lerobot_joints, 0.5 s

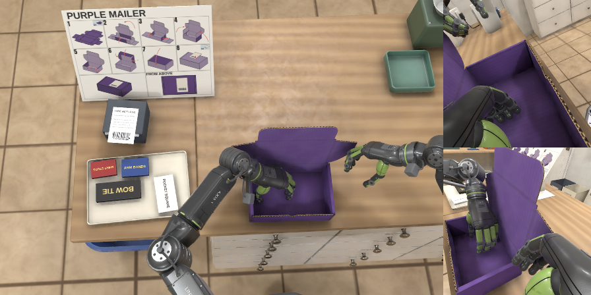R joints 51 38 -30 95 88 -85 9, 484 -132 1046, -34 39 -86, 76 65 -1, 46, tips 15 16 124, 21 77 125, 4 78 125, -12 78 121, -27 80 109. L joints 63 33 -66 79 -77 74 135, 473 81 919, -24 -6 -97, -8 100 -4, 62, tips 16 -8 124, 21 -85 126, 4 -86 125, -13 -86 122, -28 -88 109. Torso joints 452. Base. Camera 97 266 2286, 37 -3 -93, -7 -100 0
{"right_j1.pos": 51.0, "right_j2.pos": 37.6, "right_j3.pos": -29.9, "right_j4.pos": 95.1, "right_j5.pos": 87.7, "right_j6.pos": -84.8, "right_j7.pos": 9.4, "right_grip.pos": 48, "right_thumb_x.pos": 14.5, "right_thumb_y.pos": 16.3, "right_thumb_z.pos": 124.4, "right_index_x.pos": 21.3, "right_index_y.pos": 77.5, "right_index_z.pos": 125.2, "right_middle_x.pos": 4.4, "right_middle_y.pos": 77.5, "right_middle_z.pos": 124.9, "right_ring_x.pos": -12.3, "right_ring_y.pos": 78.1, "right_ring_z.pos": 121.3, "right_little_x.pos": -27.5, "right_little_y.pos": 80.1, "right_little_z.pos": 109.2, "left_j1.pos": 62.8, "left_j2.pos": 32.7, "left_j3.pos": -66.0, "left_j4.pos": 79.0, "left_j5.pos": -76.6, "left_j6.pos": 74.4, "left_j7.pos": 135.4, "left_grip.pos": 65, "left_thumb_x.pos": 15.6, "left_thumb_y.pos": -8.0, "left_thumb_z.pos": 124.3, "left_index_x.pos": 21.3, "left_index_y.pos": -85.5, "left_index_z.pos": 125.7, "left_middle_x.pos": 3.8, "left_middle_y.pos": -85.5, "left_middle_z.pos": 125.3, "left_ring_x.pos": -12.8, "left_ring_y.pos": -86.3, "left_ring_z.pos": 121.5, "left_little_x.pos": -27.6, "left_little_y.pos": -88.1, "left_little_z.pos": 109.0, "t1.pos": 452.4, "forward.pos": 0.0, "left.pos": 0.0, "turn_left.pos": 0.0}

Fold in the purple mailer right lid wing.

{"right_j1.pos": 43.4, "right_j2.pos": 40.4, "right_j3.pos": -23.3, "right_j4.pos": 96.9, "right_j5.pos": 87.2, "right_j6.pos": -75.1, "right_j7.pos": 21.6, "right_grip.pos": 48, "right_thumb_x.pos": 14.6, "right_thumb_y.pos": 16.0, "right_thumb_z.pos": 124.4, "right_index_x.pos": 21.4, "right_index_y.pos": 77.6, "right_index_z.pos": 125.2, "right_middle_x.pos": 4.4, "right_middle_y.pos": 77.6, "right_middle_z.pos": 124.9, "right_ring_x.pos": -12.4, "right_ring_y.pos": 77.8, "right_ring_z.pos": 121.4, "right_little_x.pos": -27.5, "right_little_y.pos": 80.4, "right_little_z.pos": 109.4, "left_j1.pos": 62.2, "left_j2.pos": 32.3, "left_j3.pos": -66.3, "left_j4.pos": 78.1, "left_j5.pos": -76.7, "left_j6.pos": 74.4, "left_j7.pos": 134.5, "left_grip.pos": 64, "left_thumb_x.pos": 10.9, "left_thumb_y.pos": -9.8, "left_thumb_z.pos": 124.2, "left_index_x.pos": 21.3, "left_index_y.pos": -85.6, "left_index_z.pos": 125.7, "left_middle_x.pos": 3.9, "left_middle_y.pos": -87.3, "left_middle_z.pos": 126.2, "left_ring_x.pos": -12.7, "left_ring_y.pos": -86.7, "left_ring_z.pos": 121.9, "left_little_x.pos": -27.7, "left_little_y.pos": -88.1, "left_little_z.pos": 109.0, "t1.pos": 452.2, "forward.pos": 0.0, "left.pos": 0.0, "turn_left.pos": 0.0}
